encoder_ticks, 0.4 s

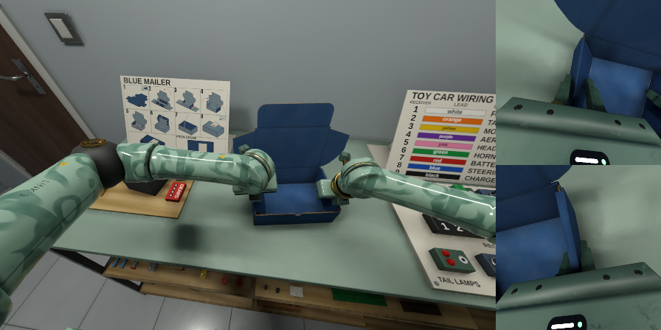R joints 76 44 -88 104 72 -76 78, 547 -183 821, 41 10 -91, 20 -98 -2, 11. L joints 83 20 -93 105 78 -101 130, 507 35 857, 44 -2 -90, 16 -98 9, 27. Torso joints 283. Base. Head 8 46. Camera 166 12 1320, 69 10 -71, 14 -99 0
2916,2551,1049,3234,2864,1179,2932,11,2989,2278,994,3244,2932,900,3524,27,283,0,0,2048,2141,2568

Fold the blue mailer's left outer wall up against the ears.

2902,2550,1048,3230,2835,1204,2928,9,2992,2248,967,3207,2971,848,3560,10,282,0,0,2048,2141,2568
